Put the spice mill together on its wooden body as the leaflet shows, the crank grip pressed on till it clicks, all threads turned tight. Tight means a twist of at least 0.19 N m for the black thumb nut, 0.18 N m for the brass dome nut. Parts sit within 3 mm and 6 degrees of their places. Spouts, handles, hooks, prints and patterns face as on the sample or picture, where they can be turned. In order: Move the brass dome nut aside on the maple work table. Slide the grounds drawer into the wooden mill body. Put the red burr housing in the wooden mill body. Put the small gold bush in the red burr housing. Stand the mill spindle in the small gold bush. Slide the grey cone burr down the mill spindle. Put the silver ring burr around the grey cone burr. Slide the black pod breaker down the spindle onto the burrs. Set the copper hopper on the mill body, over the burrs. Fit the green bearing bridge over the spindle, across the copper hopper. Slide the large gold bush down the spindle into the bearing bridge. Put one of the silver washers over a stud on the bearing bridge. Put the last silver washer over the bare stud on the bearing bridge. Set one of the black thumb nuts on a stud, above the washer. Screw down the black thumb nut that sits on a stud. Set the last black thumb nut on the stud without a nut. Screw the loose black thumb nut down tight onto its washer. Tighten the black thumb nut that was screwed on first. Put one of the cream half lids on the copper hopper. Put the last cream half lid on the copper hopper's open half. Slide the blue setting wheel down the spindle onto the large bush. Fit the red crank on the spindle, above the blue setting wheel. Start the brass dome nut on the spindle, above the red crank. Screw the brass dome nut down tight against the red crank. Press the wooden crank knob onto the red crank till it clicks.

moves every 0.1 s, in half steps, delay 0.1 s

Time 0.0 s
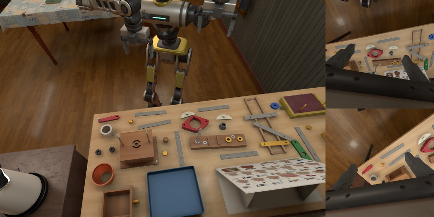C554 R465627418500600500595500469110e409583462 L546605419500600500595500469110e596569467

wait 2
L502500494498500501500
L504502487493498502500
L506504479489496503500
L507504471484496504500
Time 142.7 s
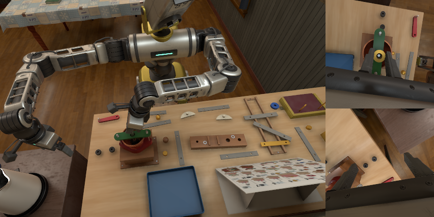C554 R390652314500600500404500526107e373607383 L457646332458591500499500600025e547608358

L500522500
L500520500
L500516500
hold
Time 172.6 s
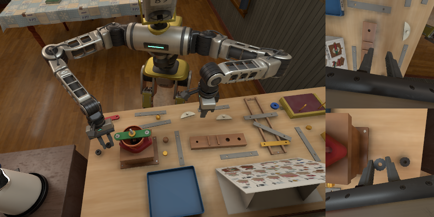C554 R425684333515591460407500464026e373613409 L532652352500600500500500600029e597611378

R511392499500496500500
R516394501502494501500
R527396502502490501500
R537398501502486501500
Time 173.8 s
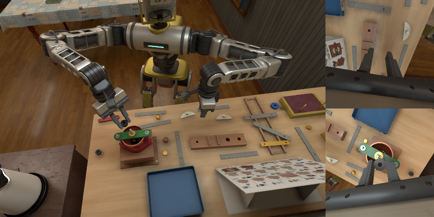C554 R463640333532592475437500422026e393596395 L532652352500600500500500600029e597612378

R573524501499472498500
R552542501499480498500
R525544499
R508536500
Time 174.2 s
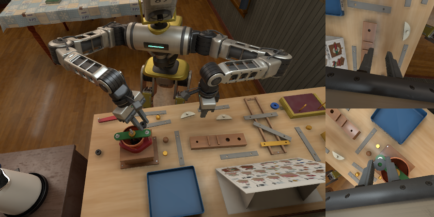C554 R475647333536591480450500413026e399601389 L532652352500600500500500600029e597612378

R500526500498500499500
R498518499
R498510499
hold
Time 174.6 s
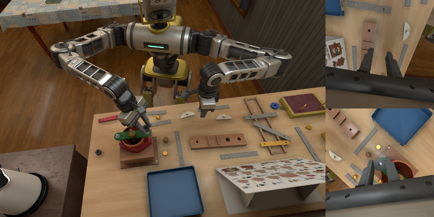C554 R475651333537591479451500413026e398602389 L532652352500600500500500600029e597612378

hold
hold
R499504502
R499508502
R500512500
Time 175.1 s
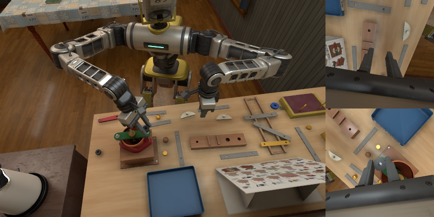C554 R474652333537591479450500413026e398603389 L532652352500600500500500600029e597612378

R500514500
R500516500
R500514500
R499510502
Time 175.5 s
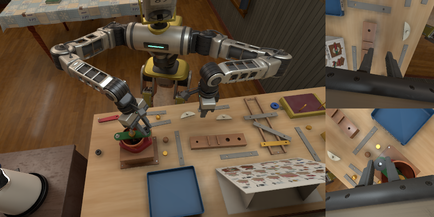C554 R475654333537591479450500413026e398604389 L532652352500600500500500600029e597612378

hold
hold
R499508502500500500513
hold
hold
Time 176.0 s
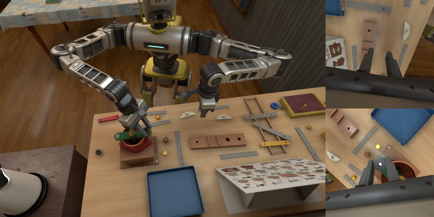C554 R474655333537591479450500413039e398605389 L532652352500600500500500600029e597612378

R501498498500500500500
R500498500503498505500
R500498500505496512500
R500500500508492521500
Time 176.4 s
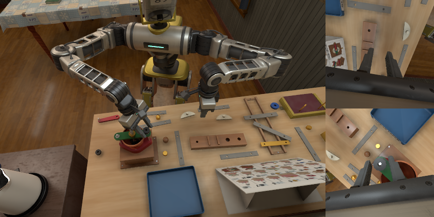C554 R474655333535592481451500413039e400604388 L532652352500600500500500600029e597612378

R498500501510490528497
R497500503514488531500
R496500501514486531500
R498500501514488529500
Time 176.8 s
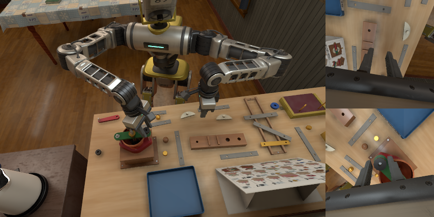C554 R474655333514599492460498408036e411600384 L532652352500600500500500600029e597612378

R498500501512490524500
R499502502509492517500
R498508501505494510500
R499512502503498505500
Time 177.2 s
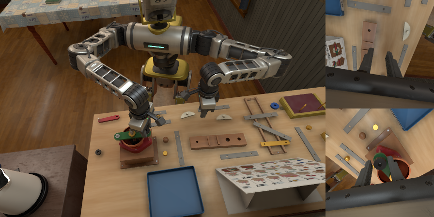C554 R474656334501600500465500406036e420600382 L532652352500600500500500600029e597612378

hold
hold
hold
R501500498500500500464
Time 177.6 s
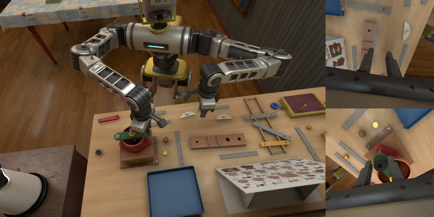C554 R473657334500600500466500406036e420600382 L532652352500600500500500600029e597612378

hold
hold
hold
R499500502500524500500
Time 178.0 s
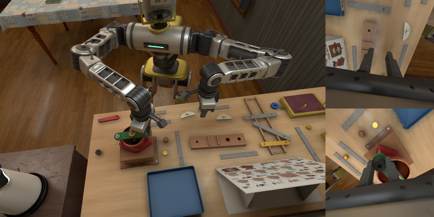C554 R473657333500600500464500407026e420600382 L532652352500600500500500600029e597612378

R499500502500566500500
R499500502500596500500
R500500500500608500500e507480504
R500500500500610500500
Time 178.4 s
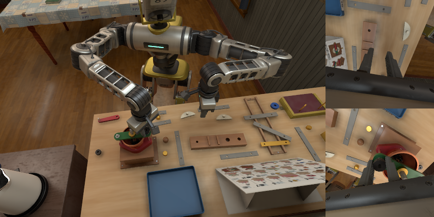C554 R473657333500600500413500451026e421598382 L532652352500600500500500600029e597611378

R500500500500610500500
R500500500500608500500
R500500500500608500500
R499500502500610500500
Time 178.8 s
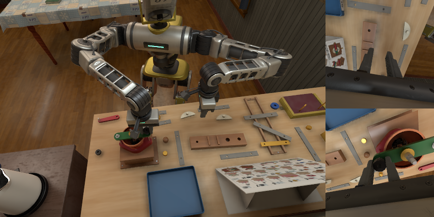C554 R473657333500600500402500518026e422594383 L532652352500600500500500600029e597611378

R499500502500610500500
R499500502500610500500
R499500502500608500500
R499500502500608500500e512478508
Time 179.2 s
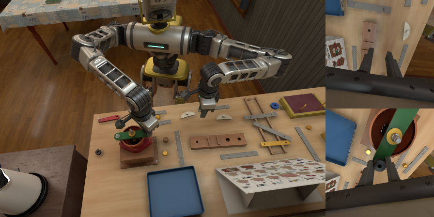C554 R474657333500600500445500583026e423591384 L532652352500600500500500600029e597611378

R499500502500610500500
R499500502500610500500
R499500502500608500500
R499500502500584500500
